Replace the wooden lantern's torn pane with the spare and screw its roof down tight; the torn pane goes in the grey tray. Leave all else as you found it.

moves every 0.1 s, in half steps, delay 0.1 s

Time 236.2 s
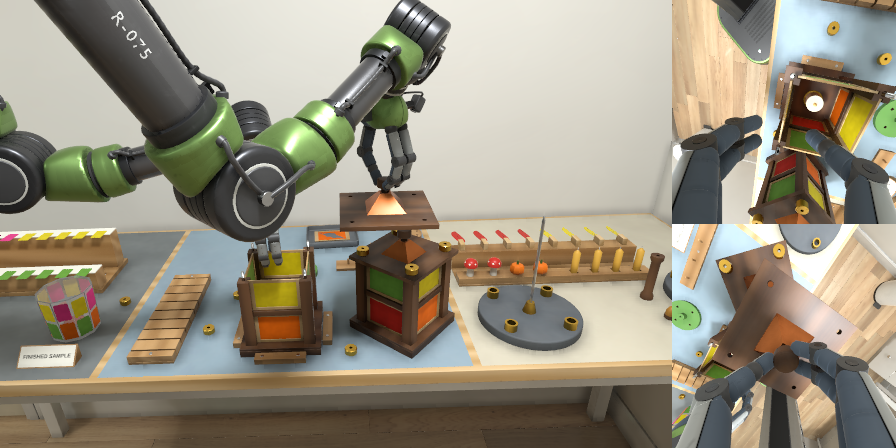C525 R518567437503600496562495421016t500483645i512516646m488517646e471543369 L470599442513598487484516597047t500533646i512468647m488468647e381550415

L568480557473402439500
L561486567472400437500
L550490576470398441500
L538494581470398444500
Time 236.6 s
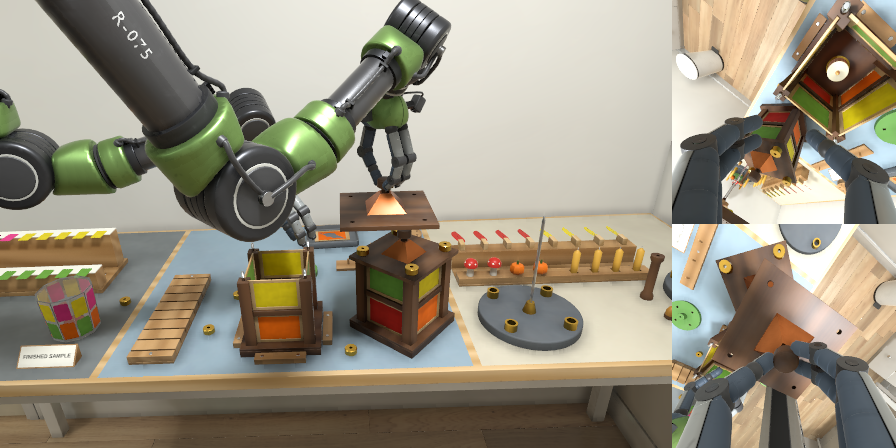C525 R518567437503600496562495421016t500483645i512516646m488517646e471543369 L481596449546588488451536579047t500533646i512468647m488468647e381550417

L525496590467396447500
L512502596467392449500
L497506603462388451500
L484512607461386452500
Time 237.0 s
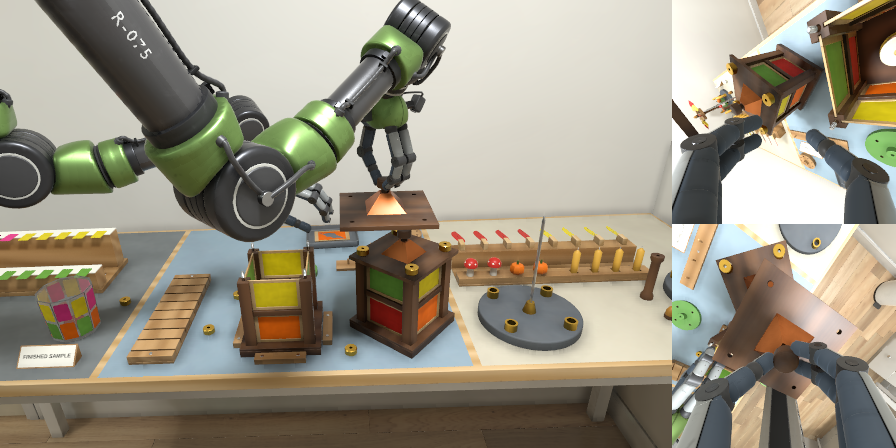C525 R518567437503600496562495421016t500483645i512516646m488517646e471543369 L487595463571570509433565536047t500533646i512468647m488468647e379551419

L467520608458382455500
L451530606455378457500
L436540600452376460500
R494498500 L423548591449376462500
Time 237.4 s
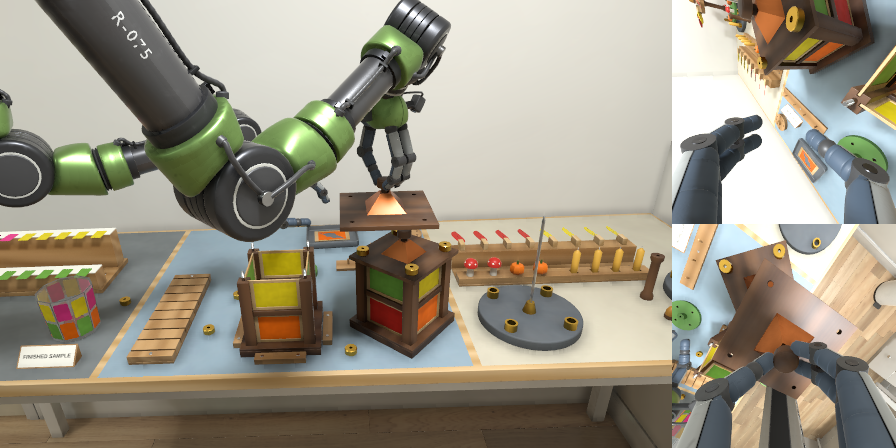C525 R518567437503600496562495421016t500483645i512516646m488517646e471543369 L482598483569556545452583472047t500533646i512468647m488468647e376551421

R477504507 L414556578449380465500
R452510515 L409562563447382469500
R419520525 L407568549447386472500
R391530533 L408570535447390472500
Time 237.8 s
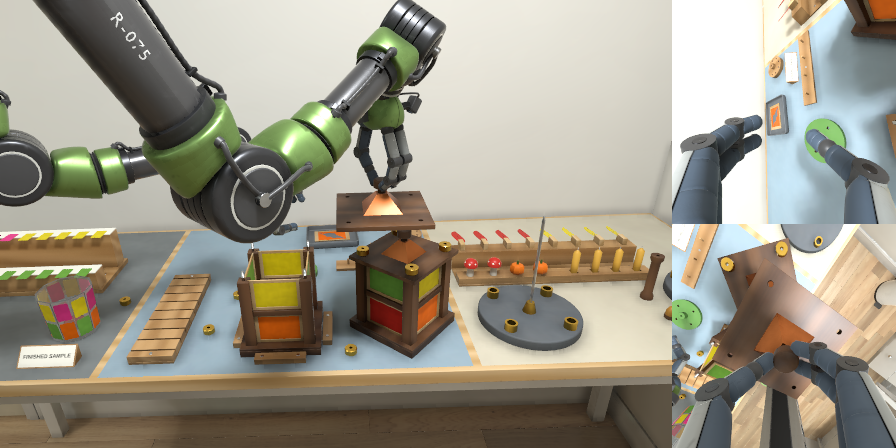C525 R516567438503600496562495421016t500483645i512516646m488517646e469544369 L471606495546560565493576435047t500533646i512468647m488468647e374551422

R375536539 L411572519446394475500
R367542542 L413572507446398478500
R365546543 L418572494445400479500
R367548542500500500500 L423572485445400479500
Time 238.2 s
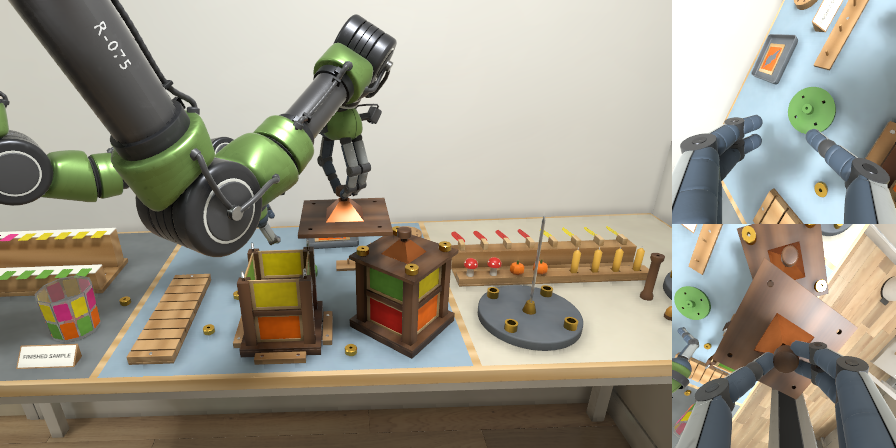C525 R498573444504600495561494421016t500483645i512516646m488517646e460547367 L456618500517575564545552427047t500533646i512468647m488468647e372551423

R369556542 L430572474443398480500
R375562539500500500500 L436574463440396480500
R394568534 L442574452438394480500
R416570525 L451574447436396479500
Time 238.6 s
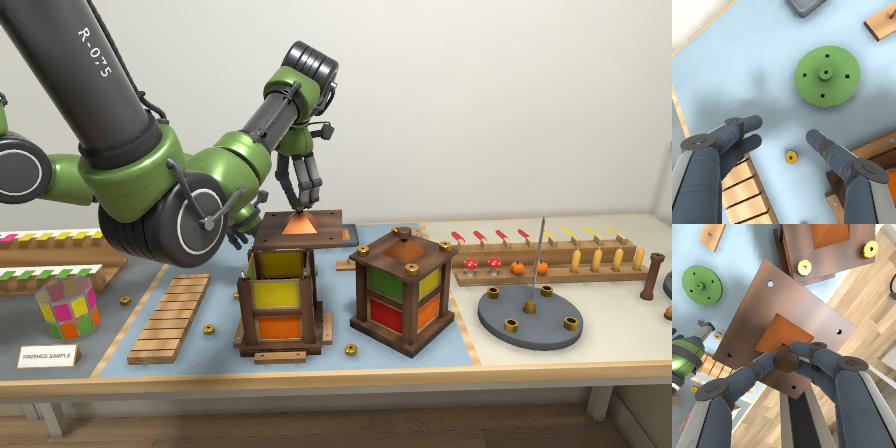C525 R478582451504600495561494421016t500483645i512516646m488517646e452550365 L444630497496591541584525452047t500533646i512468647m488468647e371552425

R447564515 L462570451445410482500
R471550506 L474566461456428486500
R489532499 L485556473472454492500
L493546485
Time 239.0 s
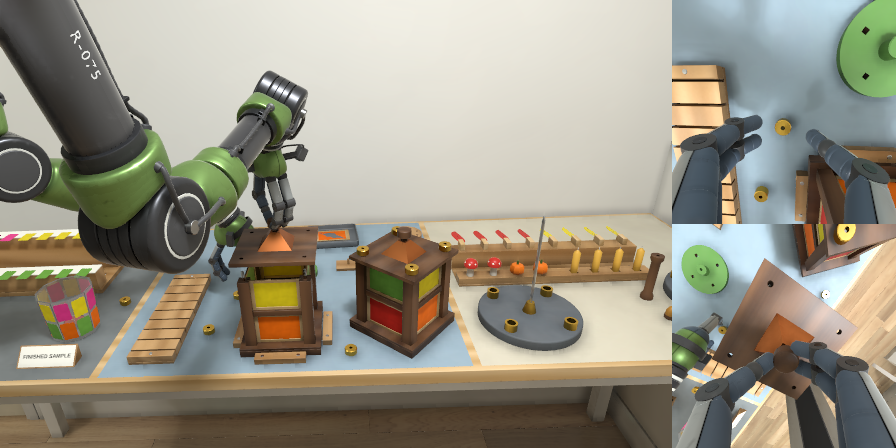C525 R467592455504600495561494421016t500483645i512516646m488517646e448550363 L438642488494600507600507495047t500533646i512468647m488468647e370552426

L496530493
hold
hold
hold
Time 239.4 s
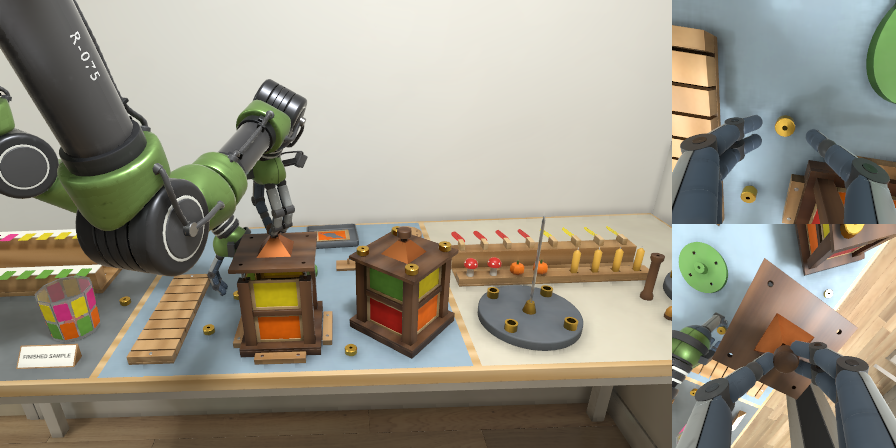C525 R467594455504600495561494421016t500483645i512516646m488517646e448551363 L437648487495600500600505505047t500533646i512468647m488468647e371551428

hold
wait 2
R502498499 L502498499
R503498497 L503498497
hold
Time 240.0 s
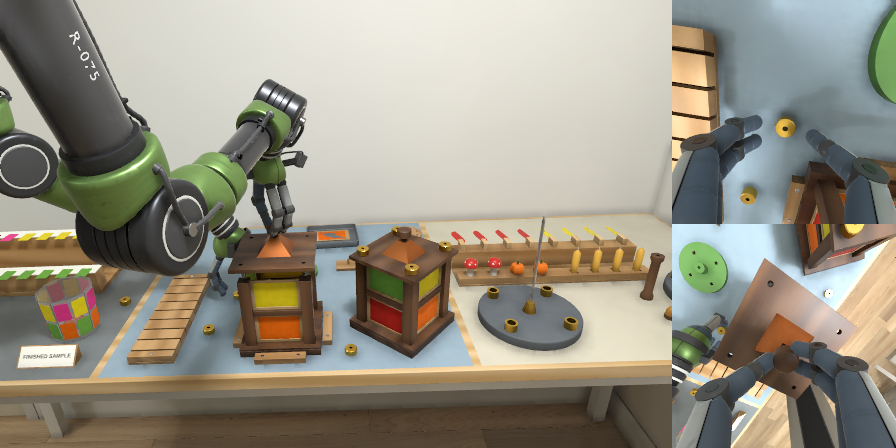C525 R467594455504600495562494421016t500483645i512516646m488517646e448551363 L437648487495600500600505505047t500533646i512468647m488468647e371551428

hold
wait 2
R497500497503500500500
R499502496504498502500
R499506496
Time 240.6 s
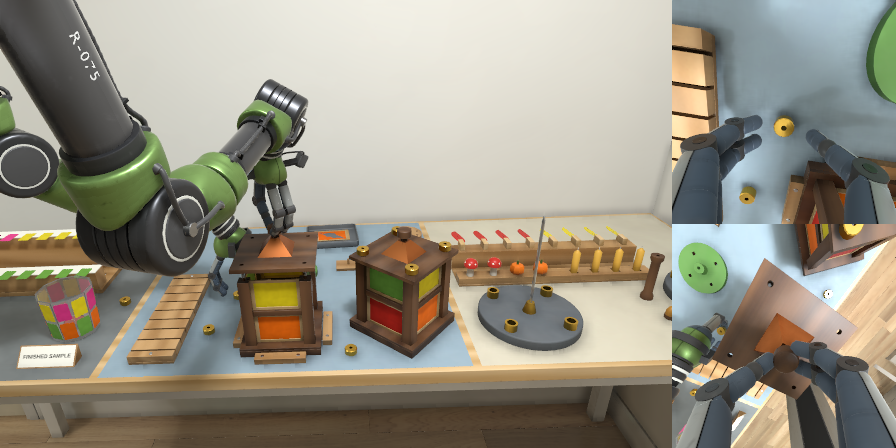C525 R467594455504600495562494421016t500483645i512516646m488517646e448551362 L437648487495600500600505505047t500533646i512468647m488468647e372551428

R500506497503500500500
R500510497
R499510498
R499512498
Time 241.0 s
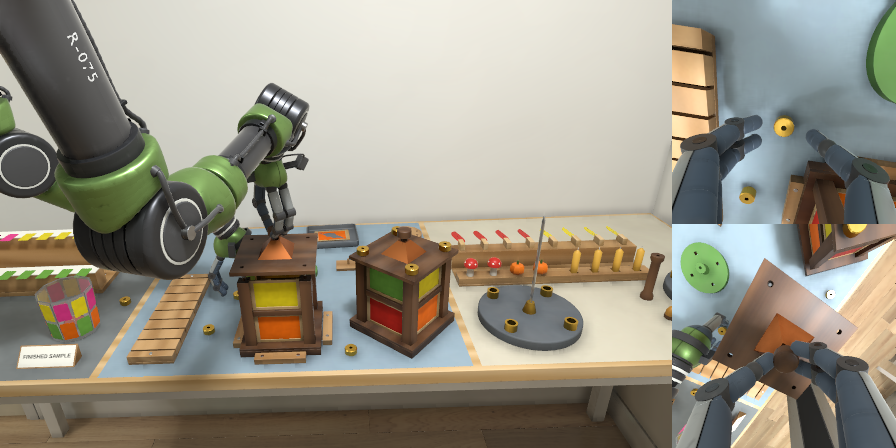C525 R467596455503600497562496422016t500483645i512516646m488517646e448551361 L437648487495600500600505505047t500533646i512468647m488468647e372551428

R499512498
R500514497
R500514497
R500512497
